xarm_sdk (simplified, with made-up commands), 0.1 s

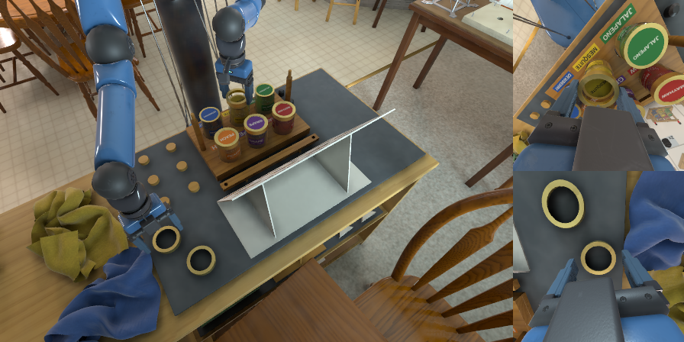R 627 -410 53, 20 3 -98, 13 -99 0, 84. L 372 -33 141, 0 0 -100, 81 58 0, 71. Base. Camera 974 -312 723, -48 26 -84, 53 85 -4
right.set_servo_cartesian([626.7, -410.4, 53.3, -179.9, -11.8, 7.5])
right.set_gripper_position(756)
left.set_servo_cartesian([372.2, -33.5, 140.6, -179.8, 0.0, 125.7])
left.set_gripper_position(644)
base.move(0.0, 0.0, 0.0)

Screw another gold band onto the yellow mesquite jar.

right.set_servo_cartesian([627.1, -409.4, 50.4, -179.9, -11.7, 7.5])
left.set_servo_cartesian([372.3, -33.4, 138.9, -179.8, 0.0, 125.7])
left.set_gripper_position(554)
base.move(0.1, 0.2, 0.0)
